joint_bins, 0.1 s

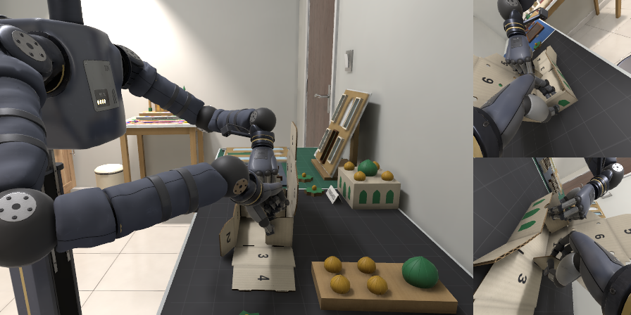R joints 34 44 -52 104 71 -41 -58, 532 -99 44, 48 14 -87, 3 98 17, 0, tips 21 36 107, 20 50 108, 6 46 62, -10 44 55, -22 42 51. L joints 49 33 -60 97 82 -67 -41, 480 49 52, 0 -3 -100, -1 100 -3, 16, tips 15 -35 123, 24 -66 125, 6 -66 125, -10 -41 60, -22 -41 54. Torso joints 678. Base. Camera 532 -797 378, -12 96 -24, 99 11 -2

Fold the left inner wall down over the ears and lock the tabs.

128 128 128 128 128 128 128 1 128 128 128 128 128 128 128 128 128 128 128 128 128 128 128 129 127 127 128 125 127 130 1 128 127 128 128 129 128 128 129 128 128 128 128 128 128 128 128 128 128 128
